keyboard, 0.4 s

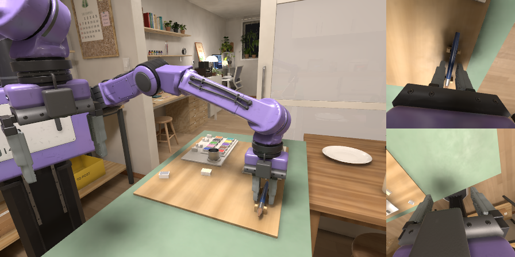R -209 141 299, 0 100 0, -68 0 -73, 94. L 166 341 450, 0 100 0, 89 0 -45, 27. Base. Camera 371, -2 31 95, 100 5 0

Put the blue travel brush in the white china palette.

L> a1 r1 x14
